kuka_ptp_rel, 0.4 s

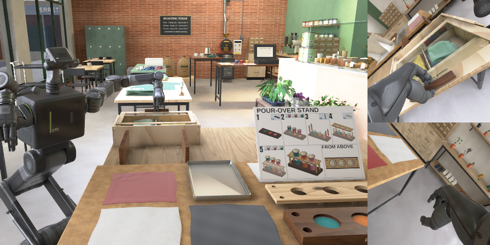R joints 153 79 -107 125 -99 104 -108, 398 -383 1034, 0 1 -100, 83 -55 0, 26, tips 16 18 124, 15 75 125, 6 44 74, -10 40 66, -22 39 60. L joints 80 120 -73 63 135 -102 -100, 131 687 929, -1 0 -100, -65 76 1, 12, tips 15 -31 124, 23 -58 126, 6 -58 125, -10 -42 56, -22 -41 51. Torso joints 175. Base. Camera 1472 -892 1391, -56 79 -26, 82 58 0

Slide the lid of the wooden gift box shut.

R: PTP_REL {A1 0.13, A2 -0.04, A3 0.10, A4 -0.06, A5 0.11, A6 0.12, A7 -0.04}
R: GRIP(26.3)
L: PTP_REL {A1 0.10, A2 1.58, A3 0.56, A4 8.04, A5 1.01, A6 4.24, A7 5.08}
L: GRIP(0.0)
